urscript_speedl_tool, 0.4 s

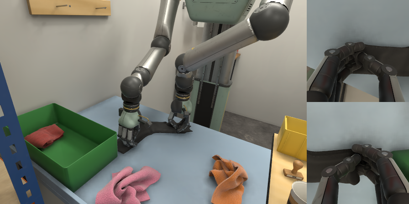R -66 478 606, -1 100 -2, -56 -2 -83, 0, tips 0 -3 142, 23 -2 143, 0 13 148, -23 -1 143. L 142 478 725, 1 100 0, -100 1 -1, 0, tips 0 8 143, 23 3 143, 0 -10 148, -23 2 143. Base. Camera 506, 2 44 90, 100 -5 0

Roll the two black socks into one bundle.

speedl(in_tool([-0.001, 0.002, 0.014, -0.04, 0.01, 0.00]), a=5) # right
rq_move(254) # right
set_thumb([0.000, 0.000, 0.000]) # right
set_index([0.000, 0.000, 0.000]) # right
set_middle([0.000, 0.000, 0.000]) # right
set_ring([0.000, 0.000, 0.000]) # right
speedl(in_tool([0.003, -0.007, 0.010, 0.01, 0.01, 0.00]), a=5) # left
rq_move(255) # left
set_thumb([0.000, 0.000, 0.000]) # left
set_index([0.000, 0.000, 0.000]) # left
set_middle([0.000, 0.000, 0.000]) # left
set_ring([0.000, 0.000, 0.000]) # left
set_base([0.000, 0.000, 0.000])
